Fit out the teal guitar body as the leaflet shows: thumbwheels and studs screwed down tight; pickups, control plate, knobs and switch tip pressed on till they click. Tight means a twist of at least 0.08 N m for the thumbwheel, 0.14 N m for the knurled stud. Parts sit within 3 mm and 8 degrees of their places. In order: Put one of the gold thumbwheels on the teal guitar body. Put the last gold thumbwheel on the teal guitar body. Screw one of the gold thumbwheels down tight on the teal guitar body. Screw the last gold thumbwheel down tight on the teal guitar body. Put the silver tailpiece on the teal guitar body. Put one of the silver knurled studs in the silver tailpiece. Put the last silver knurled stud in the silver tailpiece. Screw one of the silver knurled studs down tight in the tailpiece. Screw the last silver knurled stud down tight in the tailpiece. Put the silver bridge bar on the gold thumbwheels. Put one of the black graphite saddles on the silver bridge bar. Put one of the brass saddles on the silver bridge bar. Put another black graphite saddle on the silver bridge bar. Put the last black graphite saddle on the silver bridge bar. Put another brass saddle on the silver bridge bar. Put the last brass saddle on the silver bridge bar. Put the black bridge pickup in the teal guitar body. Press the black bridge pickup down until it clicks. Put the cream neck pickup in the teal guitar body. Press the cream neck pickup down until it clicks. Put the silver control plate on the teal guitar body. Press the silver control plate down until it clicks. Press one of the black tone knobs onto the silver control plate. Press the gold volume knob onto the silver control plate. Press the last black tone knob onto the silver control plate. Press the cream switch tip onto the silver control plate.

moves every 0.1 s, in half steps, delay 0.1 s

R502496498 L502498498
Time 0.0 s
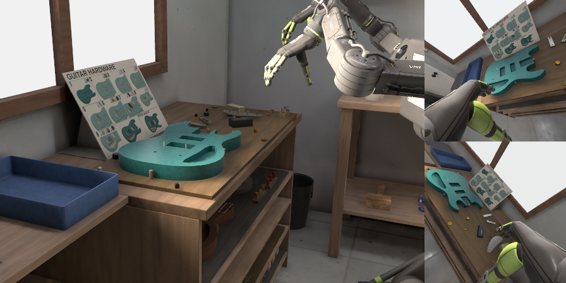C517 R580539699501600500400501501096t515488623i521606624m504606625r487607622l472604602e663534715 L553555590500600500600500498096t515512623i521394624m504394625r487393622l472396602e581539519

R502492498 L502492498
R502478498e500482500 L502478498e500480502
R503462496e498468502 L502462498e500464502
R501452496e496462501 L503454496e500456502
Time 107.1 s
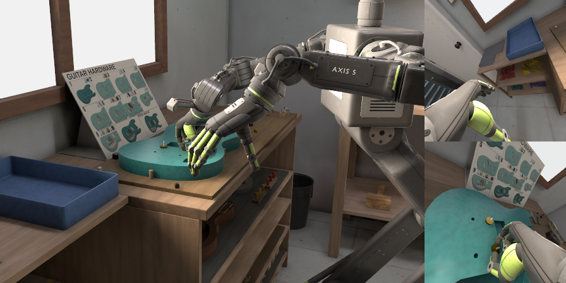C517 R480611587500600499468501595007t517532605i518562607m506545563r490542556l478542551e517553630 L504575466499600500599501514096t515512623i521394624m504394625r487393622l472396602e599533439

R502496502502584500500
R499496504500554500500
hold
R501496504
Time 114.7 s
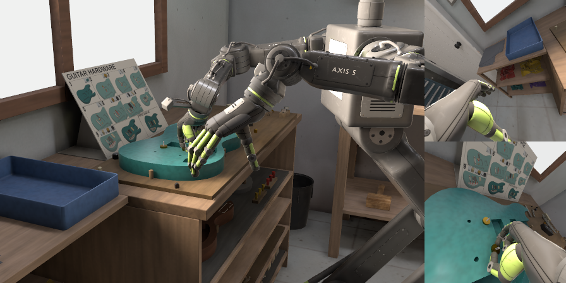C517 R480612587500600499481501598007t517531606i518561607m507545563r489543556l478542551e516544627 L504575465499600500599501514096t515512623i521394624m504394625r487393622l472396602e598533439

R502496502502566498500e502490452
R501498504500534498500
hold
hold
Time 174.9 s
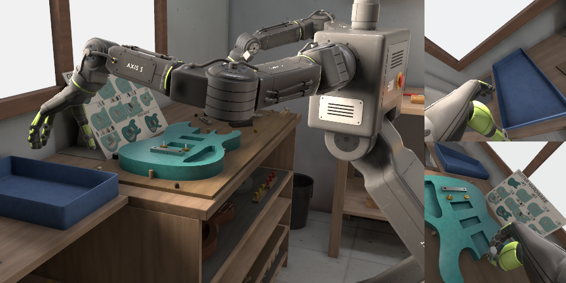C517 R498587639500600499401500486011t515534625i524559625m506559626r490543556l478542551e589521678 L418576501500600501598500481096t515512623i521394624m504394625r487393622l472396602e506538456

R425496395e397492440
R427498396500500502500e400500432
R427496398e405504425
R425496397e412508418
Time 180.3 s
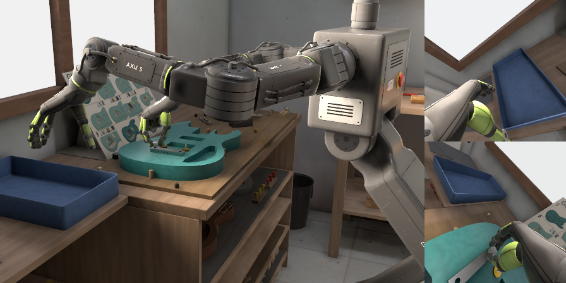C517 R457603583496600499401496486011t515533624i524560625m506559626r490543556l478542551e545546633 L417575501500600501598500481096t515512623i521394624m504394625r487393622l472396602e506538456

R504500501t501513496
hold
Rt501515495i499492497m499492496
Rt501517495m499491496
R504500501500506500500t501518494i499491497
R502498502501530496500
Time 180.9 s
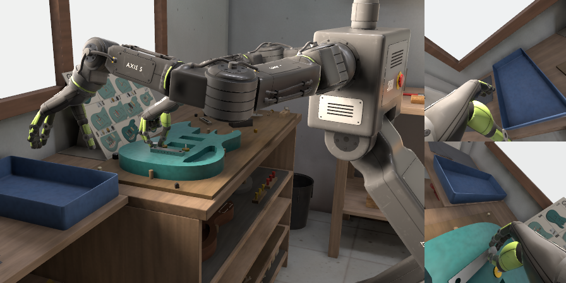C517 R457603583496600499401496488010t515534624i524559625m505559625r490543556l478542551e545547632 L418575501500600501598500481096t515512623i521394624m504394625r487393622l472396602e506538456

R502498500499556492500i498492497
R502498500499568494500e487506444
R502498500498566498500t501512497i498494498m500494498
R504498501500542500500t502514496m500493498 L504496503
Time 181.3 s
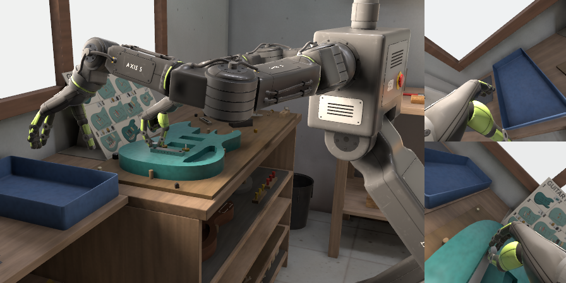C517 R457603583500600499405501532010t514534625i524559625m505559625r490543556l478542551e543547623 L417575501500600501598500481096t515512623i521394624m504394625r487393622l472396602e506538456

Rt502516495i499493497m500492497
Rt502514495m500493497
Rt502516495m500492497
Rt501512496i498494498m500494497
Rt500504499i499498499m500498499
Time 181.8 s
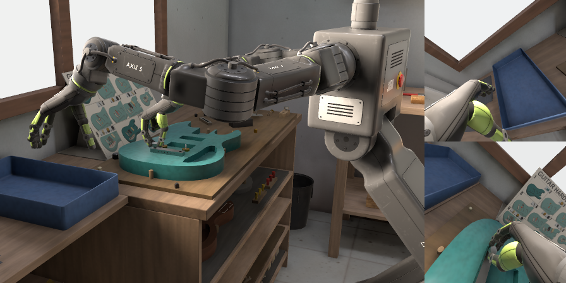C517 R457603583500600499407501538012t515533625i524560625m505560625r490543556l478542551e542547621 L418575501500600501598500481096t515512623i521394624m504394625r487393622l472396602e506538456

R502496500t500499500i500501500m500501500
Rt500497500i500503500m500503500
Rt500495500i500505500m500505500
Rt500492500i500509501m500509500r500498504l501498503
Rt500494500i500506501m501507500l500499503
Rt500497500m501504500r500498507l501498505
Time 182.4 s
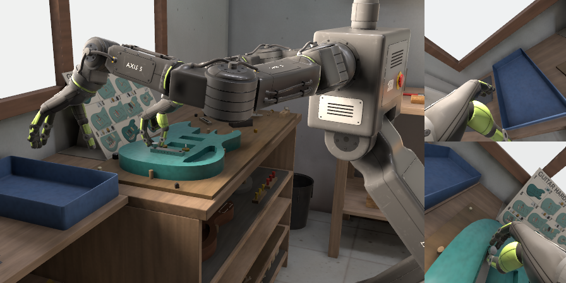C517 R457603583500600499407501538025t514527625i524567625m505566626r490542558l479541552e542547621 L418575501500600501598500481096t515512623i521394624m504394625r487393622l472396602e506538456

Ri499500500m501500500r500500504l500499503
Rr500500502
R504498501r500500502l500500502
Rr500500502
hold
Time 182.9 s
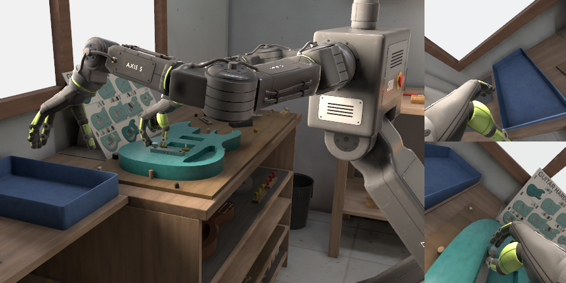C517 R457603583500600499407501538028t514525625i524568626m506568626r490541563l478540557e542547621 L418575501500600501598500481096t515512623i521394624m504394625r487393622l472396602e506538456

Rr500500502l500500502
hold
R502488500t501502500i500499500m500499500 L499496494
R502472500r500499501l501499501 L490496483500496500500
R514458514 L484496472500492500500
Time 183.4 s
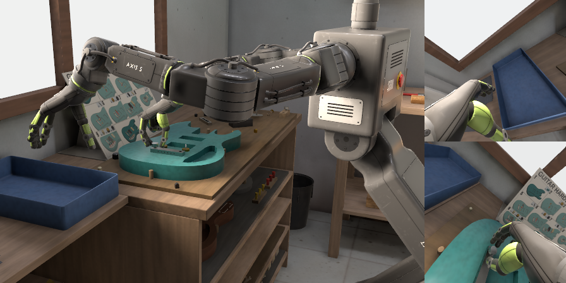C517 R457602583500600499407501538027t515526625i523568626m506568626r490541565l478540559e542546621 L417575500500600501598500482096t515512623i521394624m504394625r487393622l472396602e506538456

R533450543 L478498465500492500500
R553458574 L480496467500494502500
R570472598 L487496478500494502500
R582488612e557496620 L495496489
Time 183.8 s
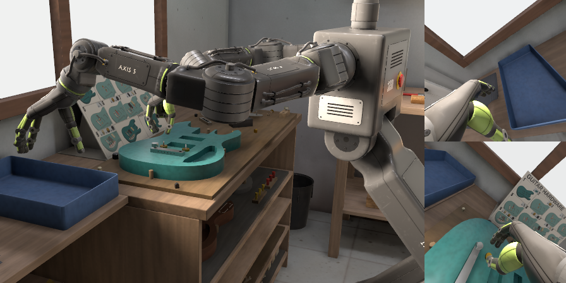C517 R465593594500600499407500538025t515527625i523567626m506567625r490540566l479539560e548543640 L412575493500600501599500487096t515512623i521394624m504394625r487393622l472396602e505539457

R586496614e569494616 L501496496
R584498612e577494605
R584498612
R584500614
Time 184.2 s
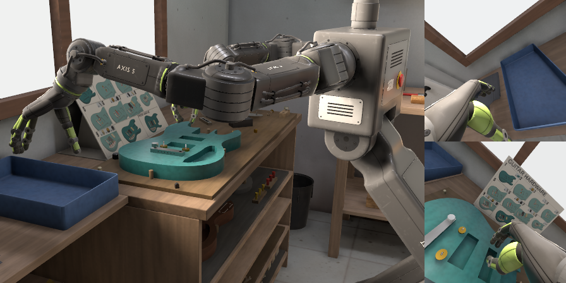C517 R483592618500600499407500538025t515527625i523567626m506567625r490540566l479539560e566542664 L411575492500600501599501488096t515512623i521394624m504394625r487393622l472396602e505539457

R584500614
R584500614e608494569
R584500614e615490560
R584498614e619494548
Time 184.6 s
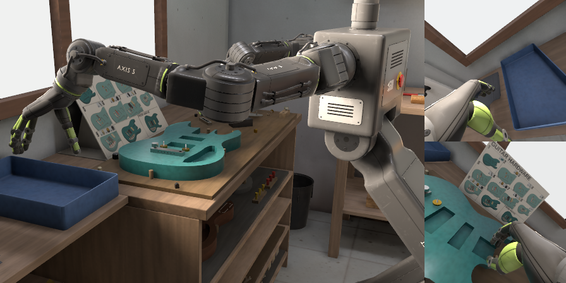C517 R500592642500600499407500538025t515527625i523567626m506567625r490540566l479539560e590542680 L411575492499600501599501488096t515512623i521394624m504394625r487393622l472396602e505539457

R582498612e616494535
R582498612e620492526
R582498612
R582498612
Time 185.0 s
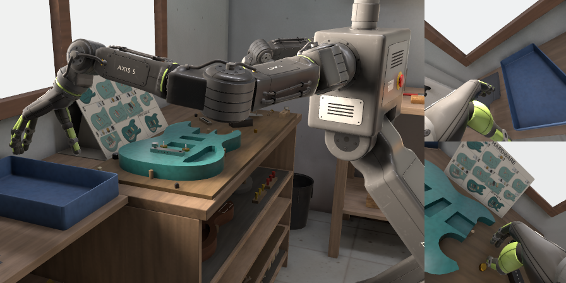C517 R518592666500600499407500538025t515527625i523567626m506567625r490540566l479539560e616540685 L411575492500600501599501488096t515512623i521394624m504394625r487393622l472396602e505539457

R582500614
R582498614
R584498614
R584498612
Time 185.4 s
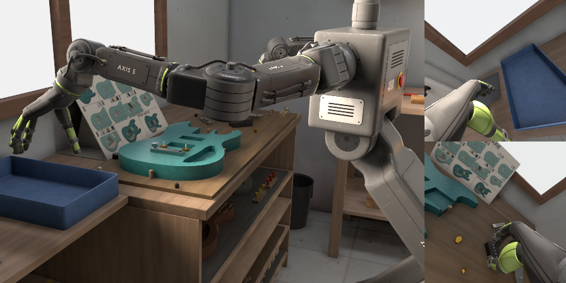C517 R536592691500600499407501538025t515527625i523567626m506567625r490540566l479539560e637539684 L411575492499600501599501488096t515512623i521394624m504394625r487393622l472396602e504539457

R582500612
R582498612
R582498614
R582498614
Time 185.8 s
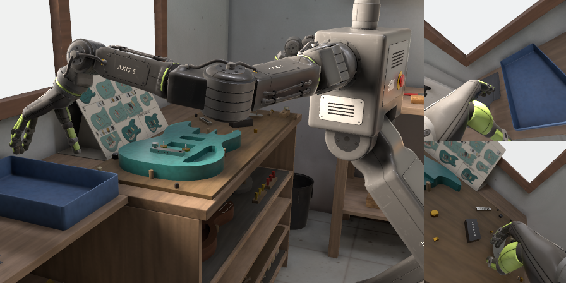C517 R553592715500600499408501538025t515527625i523567626m506567625r490540566l479539560e647539681 L411575492499600501599501488096t515512623i521394624m504394625r487393622l472396602e504539457

R582500612
R581508607e497496504
R577518605
R561530587
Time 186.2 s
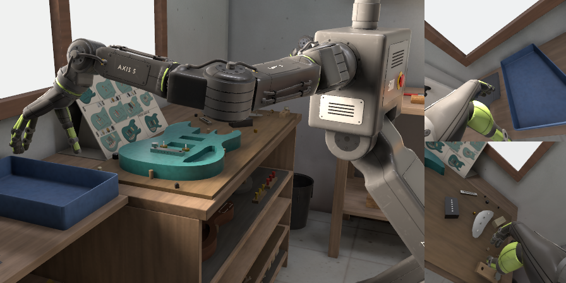C517 R571593739500600499408501538025t515527625i523567626m506567625r490540566l479539560e647539681 L411575492499600501599501488096t515512623i521394624m504394625r487393622l472396602e504539457

R541542554
R523540527
R511528511
R504514503
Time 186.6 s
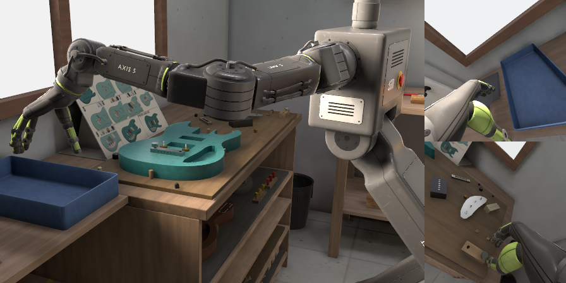C517 R579602750501600499408501538025t515527625i523567626m506567625r490540566l479539560e643541682 L411575492499600501599501488096t515512623i521394624m504394625r487393622l472396602e504539457

R502504498
hold
hold
hold
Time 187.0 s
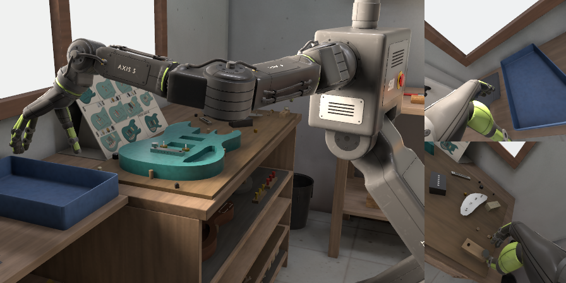C517 R579603750501600500408501538025t515527625i523567626m506567625r490540566l479539560e643542682 L411575492499600501599501488096t515512623i521394624m504394625r487393622l472396602e504539457

hold
hold
R498498498 L500500498
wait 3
R502512498
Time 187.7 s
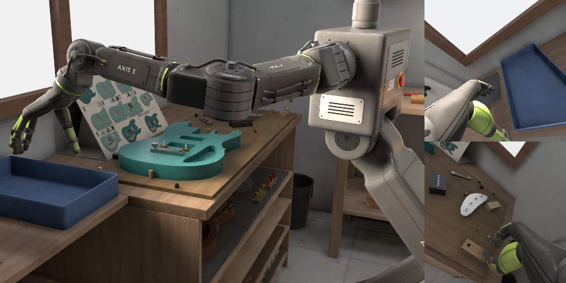C517 R579603750501600500408501538025t515527625i523567626m506567625r490540566l479539560e643542682 L411575492499600501599501488096t515512623i521394624m504394625r487393622l472396602e504539457

R503526496
R503532496
R500528498
R500520500
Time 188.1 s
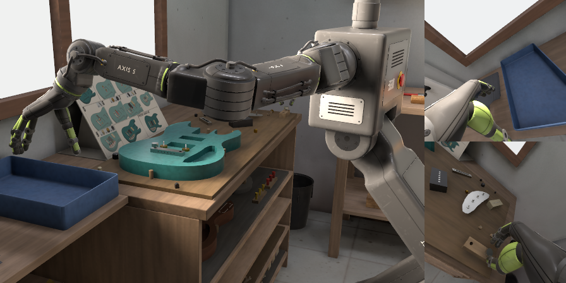C517 R579609749501600500408501538025t515527625i523567626m506567625r490540566l479539560e642544682 L411575492499600501599501488096t515512623i521394624m504394625r487393622l472396602e504539457

R500510498
hold
R502498498
hold
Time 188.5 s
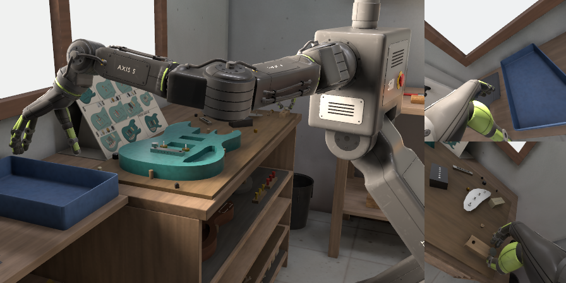C517 R579611749501600500408501538025t515527625i523567626m506567625r490540566l479539560e641544682 L411575492499600501599501488096t515512623i521394624m504394625r487393622l472396602e504539457

hold
R502500500t500506500i500495500m500495500
hold
Ri500494500m500494500
Rt500501500i500494500m500494500
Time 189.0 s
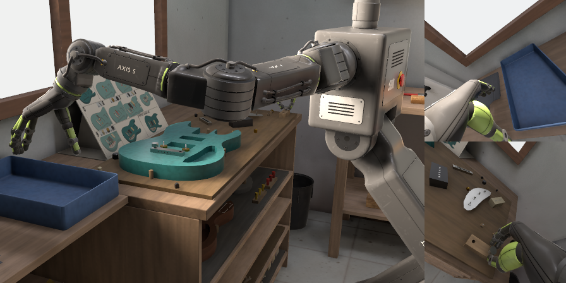C517 R579611749501600500408501538016t515531625i523562626m506562626r490540566l479539560e641544682 L411575492499600501599501488096t515512623i521394624m504394625r487393622l472396602e504539457

Ri500494500m500494500
Ri500498500m500494500
Rt500509498i500498499m500498499r500500499l500500499
Rt501517495i499496498m499497497r500500497l500500498
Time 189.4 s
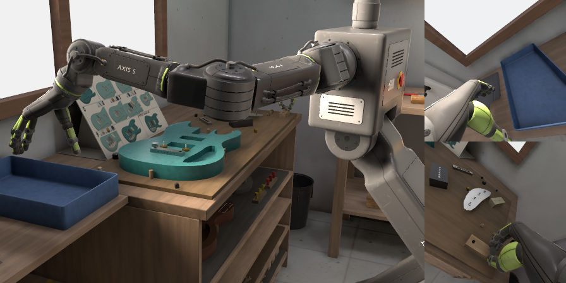C517 R579611749501600500408501538013t515530625i524559626m507558626r490540566l479539560e641544682 L411575492499600501599501488096t515512623i521394624m504394625r487393622l472396602e504539457

Rl501500497
R502494498t501514496i499494498m499495497r500500497
R502490500r500500497l501501497
R500484500r500500497
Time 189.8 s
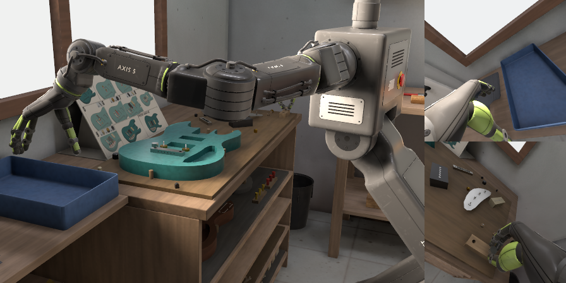C517 R579611749501600500408501538011t515533624i524560626m506559625r490540562l479539557e642544682 L411575492499600501599501488096t515512623i521394624m504394625r487393622l472396602e504539457

R500480500i498493497r500500497l500500498
R502470498t501513496r500500497l500500498
R502460498m500494497l500500498
R500444498t501514496i499492498r500501497l500501498
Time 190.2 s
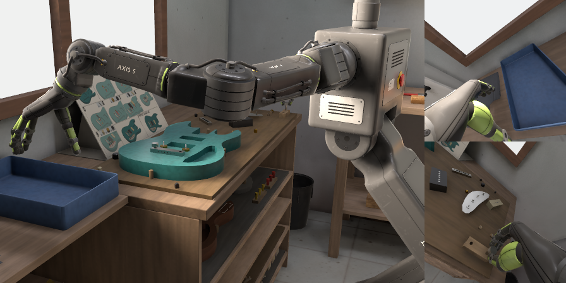C517 R579605749501600500408501538011t515533624i523560625m506559625r490540559l479539554e643542682 L411575492499600501599501488096t515512623i521394624m504394625r487393622l472396602e504539457

R497430492l500501498
R486424472500498500500t501514495
R471430446500494500500r499501499l500501499
R454448417500492500500t502515495i498492497m500493498l500501499
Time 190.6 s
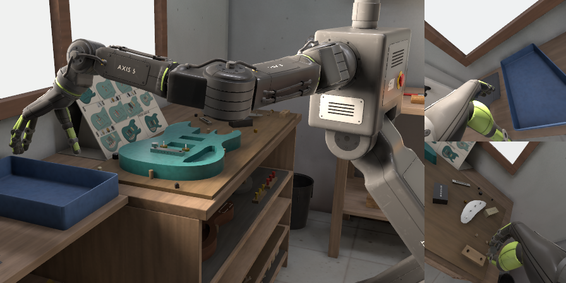C517 R575590744501600500407501537011t515533624i524560626m506559625r490541557l479541552e647539681 L411575492499600501599501488096t515512623i521394624m504394625r487393622l472396602e504539457

R443470396500492500500t502517494i498490496m500493497r499501499
R434486386498490502500r500502499l500501499
R432494384498490502500
R433498382498490500500
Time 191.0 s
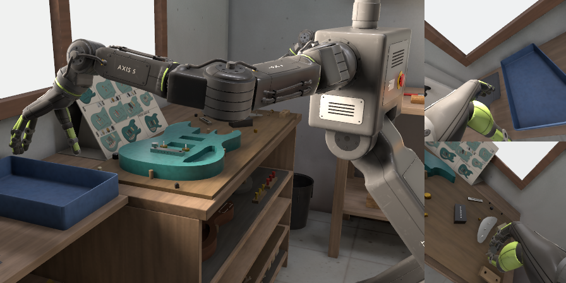C517 R561586720500600500405500530011t515533624i524559625m506558625r490543556l478542551e651538679 L411575492499600501599501488096t515512623i521394624m504394625r487393622l472396602e504539457

R433498382500490500500e483494506 Le500500498
R433498382500490502500
R433498382500490502500
R435500383498488500500
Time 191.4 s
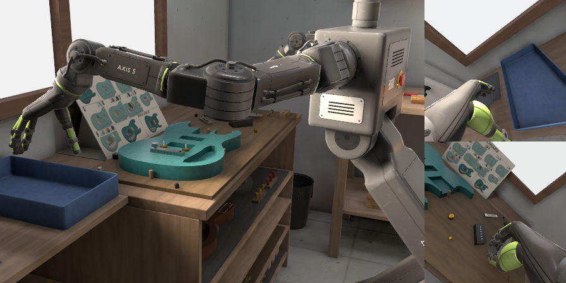C517 R546586695500600500403500523011t515533624i524559625m506558625r490543556l478542551e645537681 L411575492499600501599501488096t515512623i521394624m504394625r487393622l472396602e504539457

R435498383498488500500e439502518
R435498383498490500500e429500517
R434498384500490502500e416502513
R434498384500490502500e408502510
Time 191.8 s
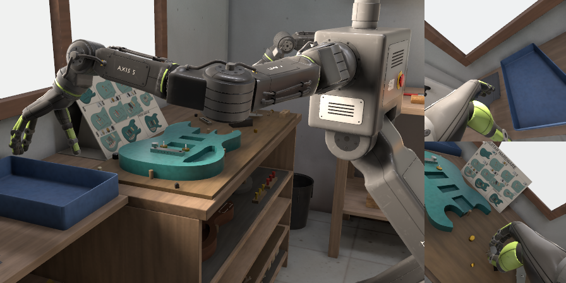C517 R531586669500600499401500515011t515533624i524559625m506558625r490543556l478542551e630538685 L411575492499600501599501488096t515512623i521394624m504394625r487393622l472396602e504539457

R435498383500490502500e399500505
R435498383500490500500 Le498496498
R435498383500490500500
R434496384500490502500
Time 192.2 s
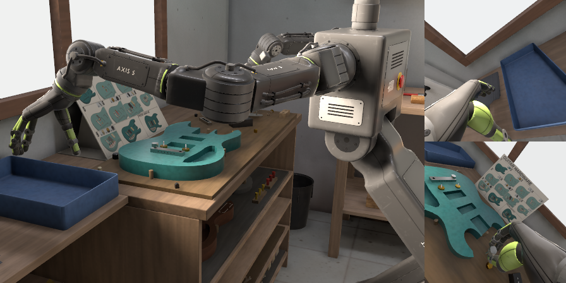C517 R516586644500600499400500507011t515533624i524559625m506558625r490543556l478542551e606538684 L411575491499600501599501488096t515512623i521394624m504394625r487393622l472396602e504539457

R436500385498490502500 L504500501
R434498384500490502500
R434498384500490502500
R434496384500490502500e391498435
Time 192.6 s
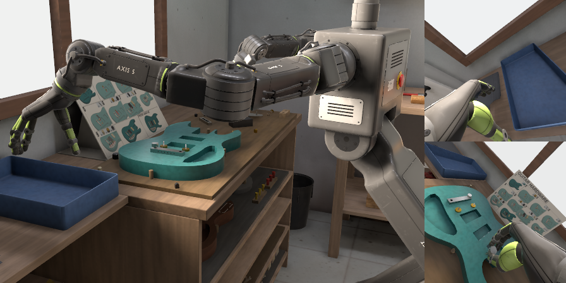C517 R501587619499600499400499499011t515533624i524559625m506558625r490543556l478542551e580540675 L411576491499600501599501488096t515512623i521394624m504394625r487393622l472396602e505539457

R436498385500490502500e393496421
R436498385500490502500e402498415
R436500385500490502500e411502408
R436502387500490502500e420506401
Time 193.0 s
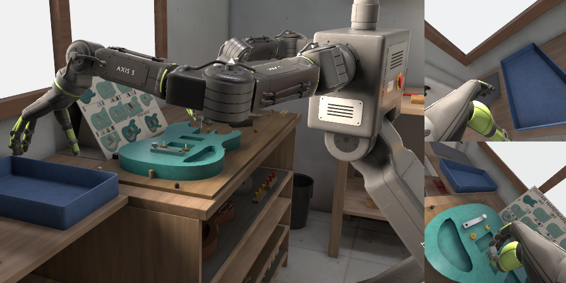C517 R486587593499600499400499492011t515533624i524559625m506558625r490543556l478542551e559539657 L411575491499600501599501488096t515512623i521394624m504394625r487393622l472396602e505539457

R441514393500490502500e432512400
R456526422500492502500e456516424
R475536456e476518452
R490532485e491522477
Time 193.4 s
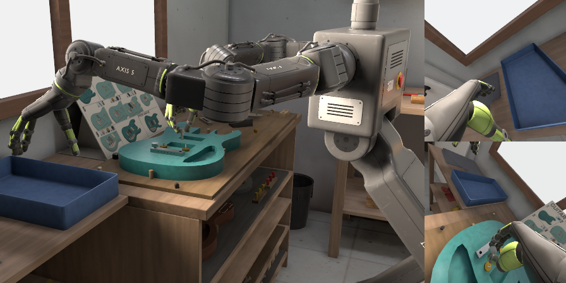C517 R476592576500600499401499487011t515533624i524559625m506558625r490543556l478542551e548542641 L411576491500600501599501488096t515512623i521394624m504394625r487393622l472396602e505539457

R500520498e497514492
R504508503
R504504503
hold
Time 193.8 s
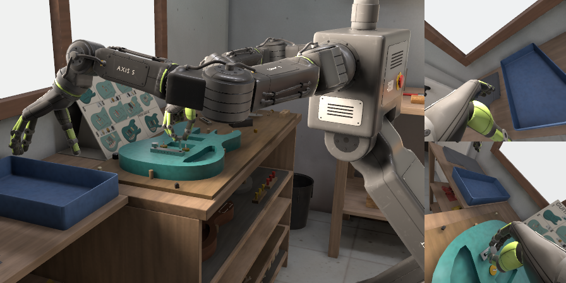C517 R476595575499600499401499487011t515533624i524559625m506558625r490543556l478542551e548544641 L411575491499600501599501488096t515512623i521394624m504394625r487393622l472396602e505539457

R502498500
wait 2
R504496503
hold
R504498503
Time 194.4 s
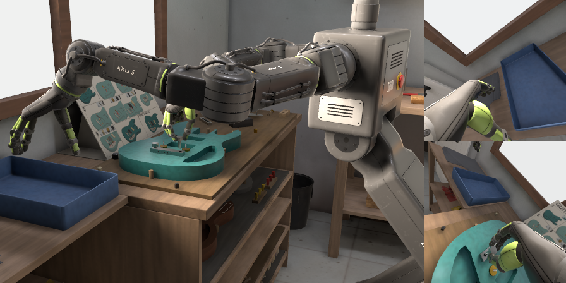C517 R476595576499600499401499487011t515533624i524559625m506558625r490543556l478542551e548544641 L411576491499600501599501488096t515512623i521394624m504394625r487393622l472396602e505539457

hold
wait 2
R506498501498500502500
R508500501497500504500
R506502503497500504500
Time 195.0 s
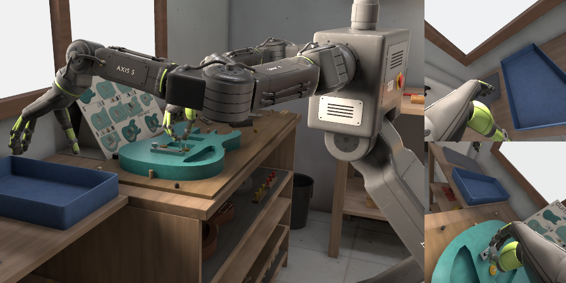C517 R476596576498600498401498487011t515533624i524559625m506558625r490543556l478542551e549544642 L411576491500600501599501488096t515512623i521394624m504394625r487393622l472396602e505539457

R502504502
R502504500
R502504500
R502502500
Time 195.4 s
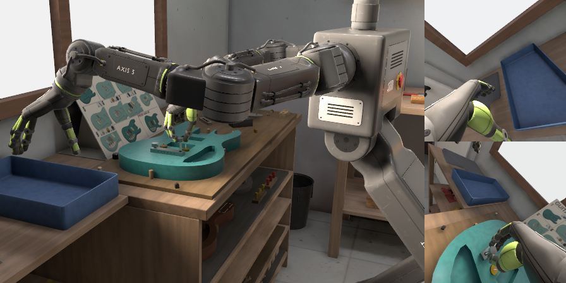C517 R476597576497600497401497487011t515533624i524559625m506558625r490543556l478542551e549545642 L411576491499600501599501488096t515512623i521394624m504394625r487393622l472396602e505539457

R504502501
R504504501
hold
R502500502
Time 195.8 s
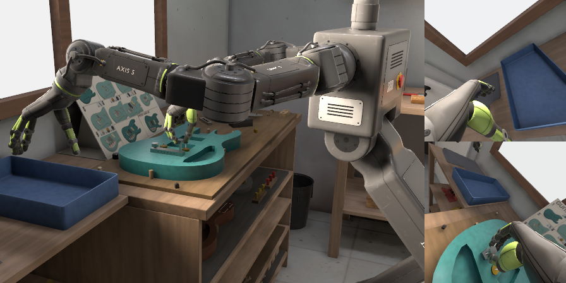C517 R476598576497600497401497487011t515533624i524559625m506558625r490543556l478542551e549546642 L411576491499600501599501488096t515512623i521394624m504394625r487393622l472396602e505539457

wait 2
R504498501
hold
R502502500
R502506498t501517494i498490496
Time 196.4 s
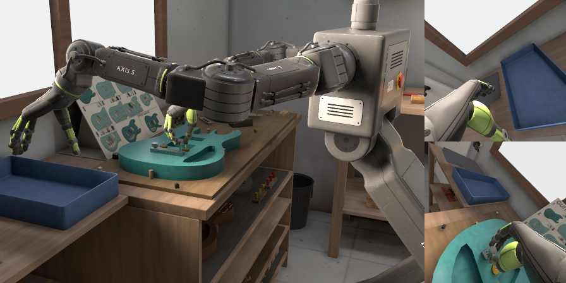C517 R476599576497600497401497487011t515533624i524559625m506558625r490543556l478542551e549546642 L411576491499600501599501488096t515512623i521394624m504394625r487393622l472396602e505539457

R502506498
R502506500
R502504500
R502502500
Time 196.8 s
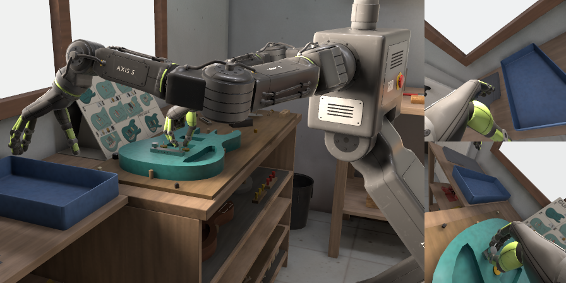C517 R476601576497600497401497487011t515533624i523559625m506558625r490543556l478542551e549548642 L411576491499600501599501488096t515512623i521394624m504394625r487393622l472396602e505539457

R504502501
R504502501
hold
hold
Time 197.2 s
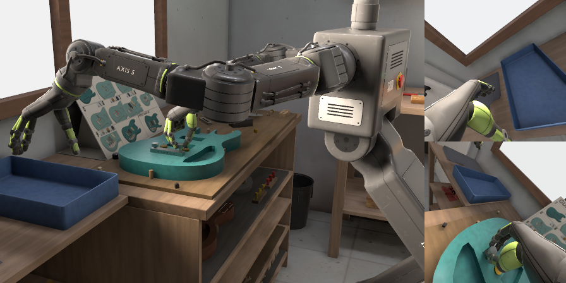C517 R476601575497600497401497487011t515533624i523559625m506558625r490543556l478542551e549548642 L411576491499600501599501488096t515512623i521394624m504394625r487393622l472396602e505539457

R502502500
R502506500
R504506501
R504504501
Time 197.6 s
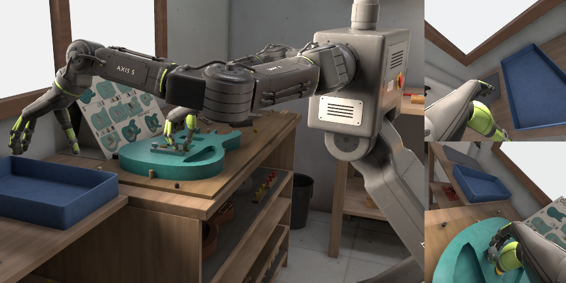C517 R476603575497600497401497487011t515533624i523559625m506558625r490543556l478542551e549549642 L411576491499600501599501488096t515512623i521394624m504394625r487393622l472396602e505539457

hold
hold
R502498500503528496500
R502500500503558492500
